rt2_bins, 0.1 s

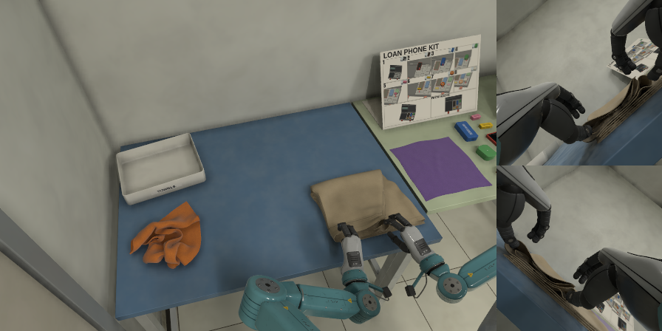R 532 -81 847, 81 13 -57, 57 9 82, 27, tips 15 26 124, 21 67 125, 4 68 125. L 544 61 848, 81 -13 -58, -57 9 -82, 26, tips 15 -26 124, 21 -68 125, 4 -68 125. Base. Camera 78 415 1781, 66 -11 -75, -23 -97 -6

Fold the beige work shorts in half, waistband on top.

0 123 128 128 128 128 128 183 128 128 128 128 128 128 128 128 128 123 128 128 128 128 128 186 128 128 128 128 128 128 128 128 128 128 128 128
